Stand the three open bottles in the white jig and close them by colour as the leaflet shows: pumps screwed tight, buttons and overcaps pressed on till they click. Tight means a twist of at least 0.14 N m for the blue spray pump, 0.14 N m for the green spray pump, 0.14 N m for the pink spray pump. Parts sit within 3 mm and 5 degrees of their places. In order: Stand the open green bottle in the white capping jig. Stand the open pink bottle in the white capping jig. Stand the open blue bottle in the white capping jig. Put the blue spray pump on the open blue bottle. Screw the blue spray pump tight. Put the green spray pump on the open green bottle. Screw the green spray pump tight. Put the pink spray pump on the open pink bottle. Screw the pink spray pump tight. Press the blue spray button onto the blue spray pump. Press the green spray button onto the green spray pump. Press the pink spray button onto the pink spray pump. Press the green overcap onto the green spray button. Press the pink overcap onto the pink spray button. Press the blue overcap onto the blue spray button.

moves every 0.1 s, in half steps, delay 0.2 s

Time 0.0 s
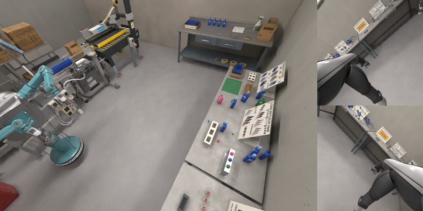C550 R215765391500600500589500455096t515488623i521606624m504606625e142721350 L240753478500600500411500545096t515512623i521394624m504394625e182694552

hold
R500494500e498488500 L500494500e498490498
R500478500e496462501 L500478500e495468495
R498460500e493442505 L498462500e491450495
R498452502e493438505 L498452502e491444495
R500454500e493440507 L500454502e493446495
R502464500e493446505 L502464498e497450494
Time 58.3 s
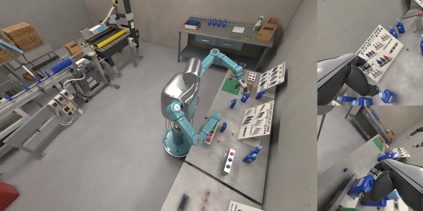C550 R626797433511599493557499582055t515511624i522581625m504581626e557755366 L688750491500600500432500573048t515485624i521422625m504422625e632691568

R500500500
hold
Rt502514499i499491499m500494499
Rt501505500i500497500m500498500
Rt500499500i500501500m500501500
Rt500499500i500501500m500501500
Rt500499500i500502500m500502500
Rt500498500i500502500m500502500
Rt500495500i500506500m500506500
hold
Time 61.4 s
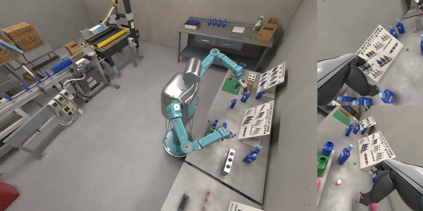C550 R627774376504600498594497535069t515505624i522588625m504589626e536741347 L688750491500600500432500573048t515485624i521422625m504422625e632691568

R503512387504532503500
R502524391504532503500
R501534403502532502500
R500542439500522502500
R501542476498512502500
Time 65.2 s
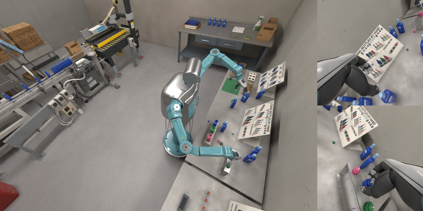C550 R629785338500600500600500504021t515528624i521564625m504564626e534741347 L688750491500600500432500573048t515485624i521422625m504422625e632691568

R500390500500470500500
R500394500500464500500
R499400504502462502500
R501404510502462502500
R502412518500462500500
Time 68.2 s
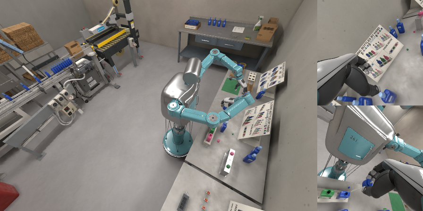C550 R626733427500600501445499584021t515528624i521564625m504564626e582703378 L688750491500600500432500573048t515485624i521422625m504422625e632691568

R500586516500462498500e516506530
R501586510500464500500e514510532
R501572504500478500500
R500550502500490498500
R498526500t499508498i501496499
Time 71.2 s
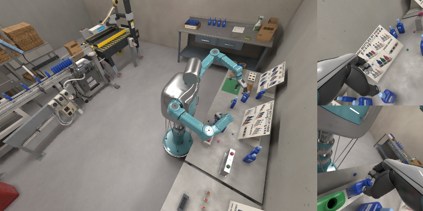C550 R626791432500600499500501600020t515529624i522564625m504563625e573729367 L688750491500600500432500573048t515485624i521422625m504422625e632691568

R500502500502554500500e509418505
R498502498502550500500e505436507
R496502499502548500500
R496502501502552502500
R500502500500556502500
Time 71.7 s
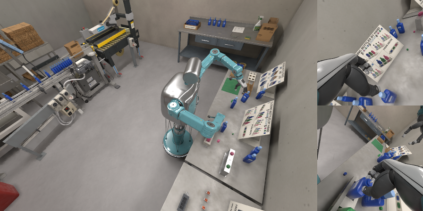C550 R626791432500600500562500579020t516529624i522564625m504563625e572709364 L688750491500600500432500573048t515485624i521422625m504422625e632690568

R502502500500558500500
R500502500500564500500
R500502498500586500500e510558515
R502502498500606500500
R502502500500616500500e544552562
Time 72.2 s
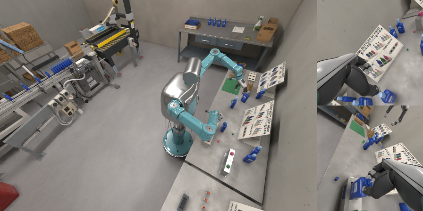C550 R626791432500600500593500536020t515529624i522564625m504563625e570717362 L688750491500600500432500573048t515485624i521422625m504422625e632690568

R502502500500616502500
R500502500498616502500
R498502500498602502500e538540582
R498500500498560502500
R498500500498522502500
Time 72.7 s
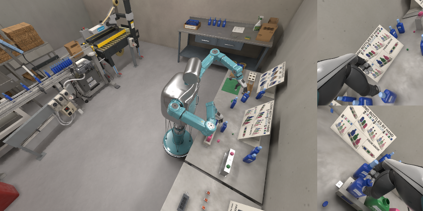C550 R627791432501600501579500439020t515528624i522564625m504563625e580731377 L688750491500600500432500573048t515485624i521422625m504422625e632691568

hold
hold
Rt501505500i499497500m500497499
R500502500500498500500t500501500i500499500m500499500
Rt500499500i500501500m500501500
R498502498500492500500t500499500i500502500m500502500
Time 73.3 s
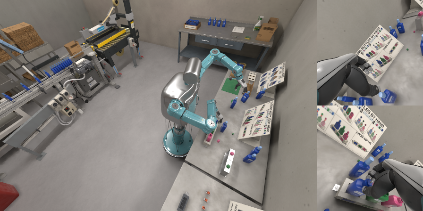C550 R627791432500600500567500426021t515528624i522564625m504563625e582733384 L688750491500600500432500573048t515485624i521422625m504422625e632691568

R500500498500454500500t500498500i500502500m500502500
R500500498500412500500t500497500i500503500m500503500
R498500498500390500500e458454418
R498498498500386500500m500504500
R500498500500384500500i500501500e454448432
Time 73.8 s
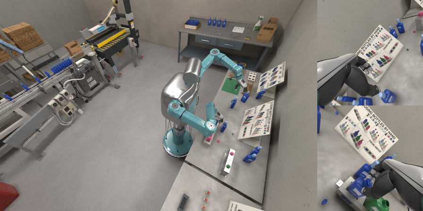C550 R627791432500600500592500461027t515525624i522567625m504567626e579730376 L688750491500600500432500573048t515485624i521422625m504422625e632691568

R500500500502388500500i499501500
R500498498502408500500i499501500e481440473
R500496498502428498500
R500498500502438500500i500501500
R500498500502444500500
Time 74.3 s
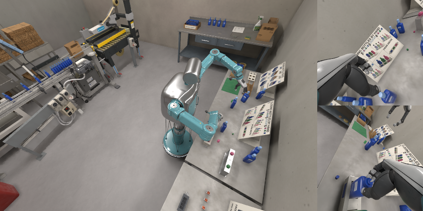C550 R626791432500600499586501552031t515524624i521569625m504570626e570716362 L688750491500600500432500573048t515485624i521422625m504422625e632691568

R504498499500450498500
R504498499500454498500e502520500
R502500500500454500500e488568482
R498500500500454502500e488582486
R498500500500448500500e494580499
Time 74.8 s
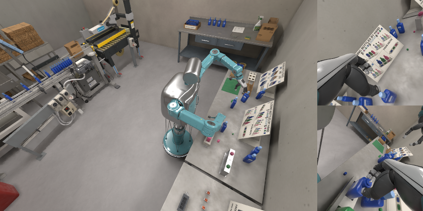C550 R626791432500600500552500585031t515524624i521570625m504570626e573707365 L688750491500600500432500573048t515485624i521422625m504422625e632691568

R500500500500426500500
R500502500500404500500
R500500502500390500500
R500500502500386498500
R502500502498384498500
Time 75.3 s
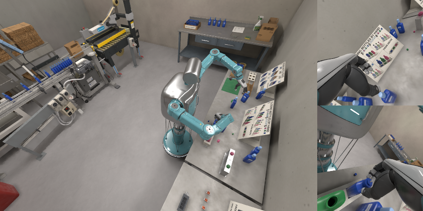C550 R626791432500600500489500599031t515524624i521570625m504570626e574726368 L688750491500600500432500573048t515485624i521422625m504422625e632691568

R500500502498392500500
R500500502498432500500
R500500500496474499500
R501500496
hold
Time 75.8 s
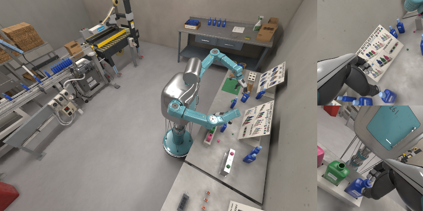C550 R626791432500600502419499559031t515524624i521570625m504570626e586729391 L688750491500600500432500573048t515485624i521422625m504422625e632691568

hold
hold
hold
R502502500
hold
hold
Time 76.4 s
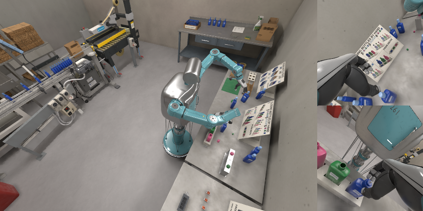C550 R626791432500600500419500559031t515524624i521570625m504570626e587729392 L688750491500600500432500573048t515485624i521422625m504422625e632691568

hold
Rt500504500i500496500m500494500
hold
Rt500504500i500496500m500494499
Rt500504500i500495500m500494499
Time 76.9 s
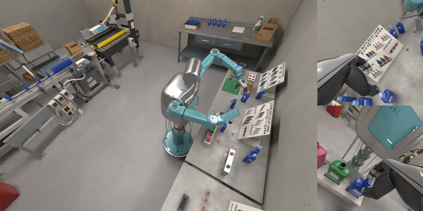C550 R626791432500600500419500559027t515526624i521568625m504567626e587729392 L688750491500600500432500573048t515485624i521422625m504422625e632691568

Rt500499500m500495500
Rt500503500i500499500m501500500
Rt501510498i499496499m501499499
Rt501516495i499493497m500497498
R500500500500526500500t501516495i499491497m500495498
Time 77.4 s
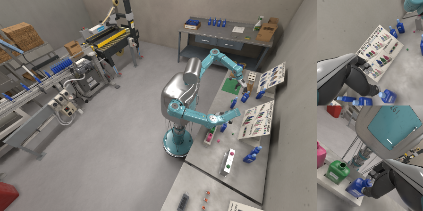C550 R626791432500600500419500559022t515527625i521565626m504563626e587729392 L688750491500600500432500573048t515485624i521422625m504422625e632691568

R500500500500570500500t501516496i500489497m500493498
R500500498500602500500
R498500498502612500500e437506395
R500500498502614500500
R500500498502612500500e446470420
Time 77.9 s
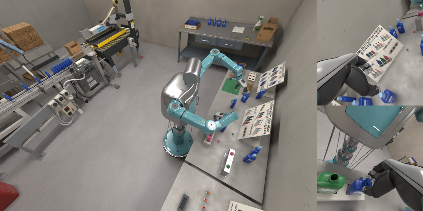C550 R626791432500600499460501592020t515529624i522565625m504562626e581731380 L688750491500600500432500573048t515485624i521422625m504422625e632691568

R500500500502598500500e465440443
R500500500502572498500e486426470
R500500500502554498500e499424490
R500500500500546500500t503516496e509426505
R500500500500544500500e514428516
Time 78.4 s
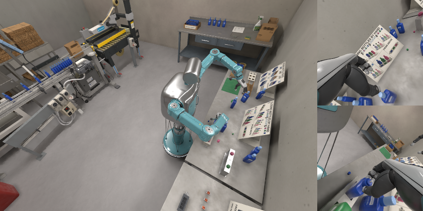C550 R626791432500600500542500591019t514529624i522564625m504562626e571720363 L688750491500600500432500573048t515485624i521422625m504422625e632691568

R498500500500546500500
R498500500502548502500
R500502500502552502500e490536487
R500502500500554500500
R500500500500558500500
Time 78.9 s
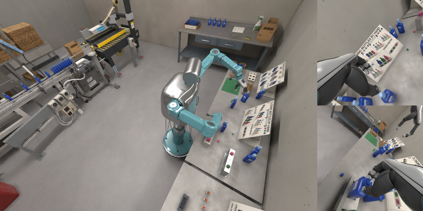C550 R626791432500600500572500569019t515529625i522565625m504562626e572708364 L688750491500600500432500573048t515485624i521422625m504422625e632691568

R500502500500580500500e507554509
R502502500500602500500t504516495
R502500500500614500500e539554556
R500500500500616500500
R500502500498616500500e547546585
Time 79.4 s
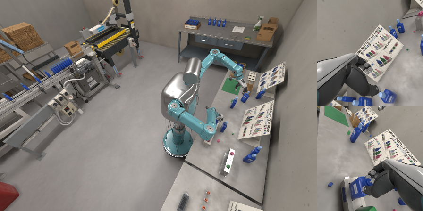C550 R626791432500600501599500510019t515529625i522565625m504562626e573721365 L688750491500600500432500573048t515485624i521422625m504422625e632691568

R498502500498608502500
R498500502498568502500
R498500502498526502500
hold
hold
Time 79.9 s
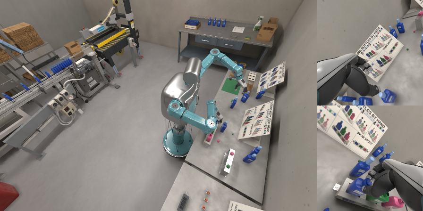C550 R626791432500600501569500427019t516529624i522565626m504562626e582733383 L688750491500600500432500573048t515485624i521422625m504422625e632690568

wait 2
Rt501508498i499494499m500497499
Rt501500500i500499500m500499500
Rt500499500i500501500m500501500
R500500500500490500500t500499500i500502500m500502500
R500500500500452500500t500499500i500502500m500503500e487476462
R502500498500412500500t500498500i500503500m500503500
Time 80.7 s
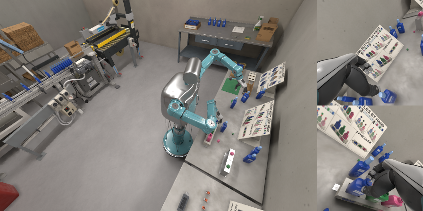C550 R626791432500600500567500426022t516527625i522566626m504562626e582733384 L688750491500600500432500573048t515485624i521422625m504422625e632691568

R500500498500392500500t500495500i500504500m500507500e459452416
R498500500502386500500t499496500i500502500
R498500500502384500500t499498499m500503499e452452431
R500500500502388500500i499500499
R500498500502410498500t499501500e483446478
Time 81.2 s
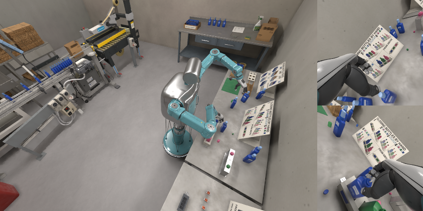C550 R626791432500600500600500491032t516523625i522570626m504570626e575724368 L688750491500600500432500573048t515485624i521422625m504422625e632691568

R500498500502432498500
R500498500502444500500
R500500500502446502500
R504498499500452500500e517450524
R506498499500458498500e504508503
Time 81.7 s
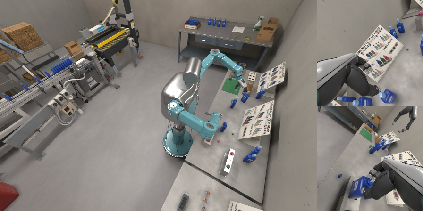C550 R626791432500600500580500560032t515523624i521570625m504570625e571710363 L688750491500600500432500573048t515485624i521422625m504422625e632690568

R502500500500458500500
R498500500500458500500e486574480
R498498500500458500500e487574488
R498502500500452500500e494576501
R500502500500426500500e509576523
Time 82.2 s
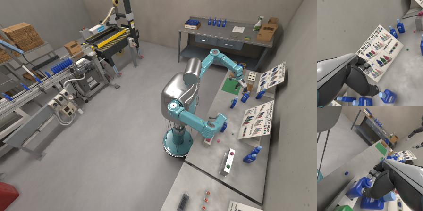C550 R627791432500600500549500587032t515524625i521570625m504570625e572713364 L688750491500600500432500573048t515485624i521422625m504422625e631691568

R500502500500402500500
R500500500500390500500
R500498502500386498500
R499500504498386498500
R500500502498396500500
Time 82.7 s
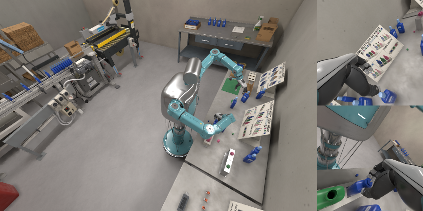C550 R626791432500600500476499597032t515524625i521570625m504570625e577729373 L688750491500600500432500573048t515485624i521422625m504422625e632691568

R502498500498436500500
R502498500
hold
hold
R502500500498500500500
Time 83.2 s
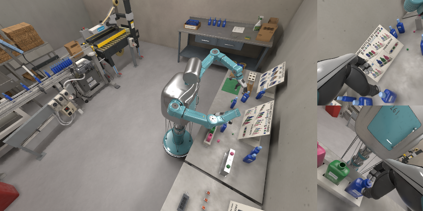C550 R626791432500600502419499559032t515524625i521570625m504570625e587730392 L688750491500600500432500573048t515485624i521422625m504422625e632691568

Rt500501500i500501500
Rt500505500i500496500m501496500
Rt500505500
Rt500505500m500496500
Rt500505500i500496500m500496500
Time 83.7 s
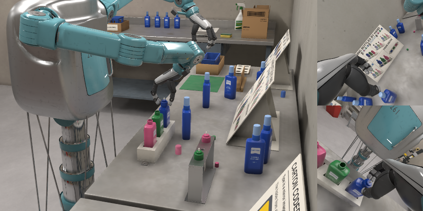C521 R504631603500600501407500536029t515525625i521570625m504569625e477569554 L548590676500600500415500553048t515485624i521422625m504422625e474531735

Rt500500499i500501500m500496500
Rm500496500
Rt500506499i500497500m500500499
Rt501513498i500493499m500499499
Rt501512498
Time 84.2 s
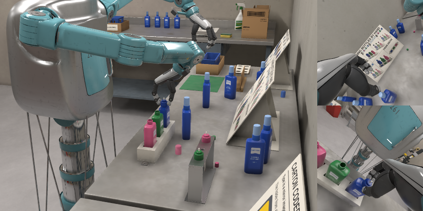C521 R504631603500600500407500536023t515528625i521567625m504564625e477569554 L548590676500600500415500553048t515485624i521422625m504422625e474531735

Rt501509498i500495499
R500502500500528500500t501509497i500494498m500497499
R501502498500574500500t501511497i500493498m500496499
R499502497500604500500
R499502497500614500500t502513497i499492498e467506382
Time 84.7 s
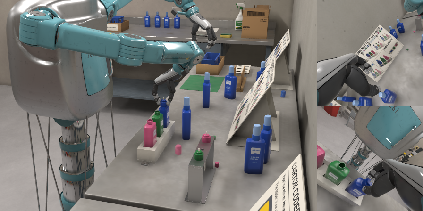C521 R504631603500600500409500542020t515530624i521566626m504565625e476570552 L548590676500600500415500553048t515485624i521422625m504422625e474531735

R500500500502614501500t502514496i499491497m500496498
R500500500502612501500t502516495i499490497m500495498e468472411
R500500500502598501500e482438438
R500500500502576501500e496420468
R500500500502562501500
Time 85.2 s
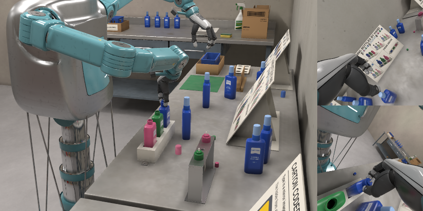C521 R504631603500600499486501599019t515531624i521566625m504564625e469569524 L548590676500600500415500553048t515485624i521422625m504422625e474531735

R500500500502556501500
R498502499502556501500
R497502501502558501500
R500500500500562500500
R502500501500564500500
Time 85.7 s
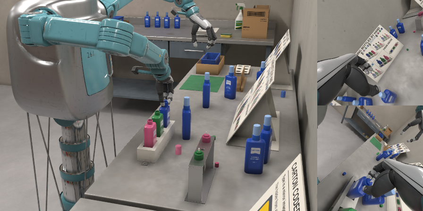C521 R504631603500600500544500590019t514531624i521566625m504564625e469554520 L548590676500600500415500553048t515485624i521422625m504422625e474531735

R502502501500578500500e502550512
R502502501500598500500
R502500501500612500500
R502500501500616500500t503515495e525550580
R502502501500616500500
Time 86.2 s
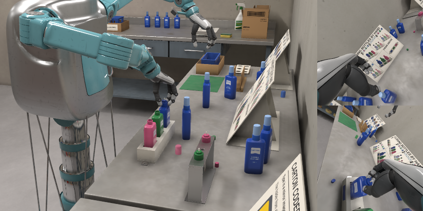C521 R504631603499600500591500542019t514531624i521566625m504564625e469565522 L548590675500600500415500553048t515485624i521422625m504422625e474531735

R500502500498614499500e519542599
R497500501497580501500
R497500501497536501500
hold
hold
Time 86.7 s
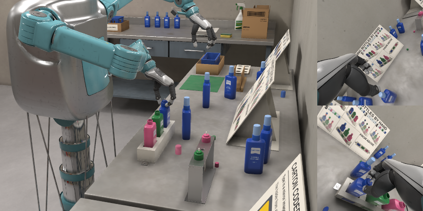C521 R504631603500600501586500449019t515531624i521566625m504564625e473577543 L548590676500600500415500553048t515485624i521422625m504422625e474531735

Rt502514497i499491498
Rt501506498i499496499m500498499
R500500500500498500500t500499500i500500499m500501500
R501500498500490500500i500501500
R501500498500456500500t500499500i500502500m500502500
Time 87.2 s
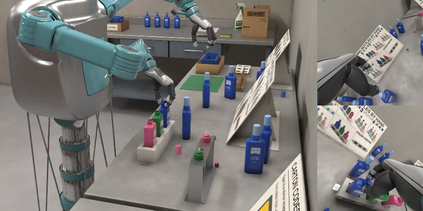C521 R504631603500600500584500446020t515530624i521566625m503564625e473577544 L548590676500600500415500553048t515485624i521422625m504422625e474531735

R500500500500418500500t500498500i500502500m500503500e492466432
R500500500500398500500t500497500i500503500m500504500
R501500498500394500500t500497500e477456415
R498500499500394500500i500499500
R498500499502394501500i500499500e479448437
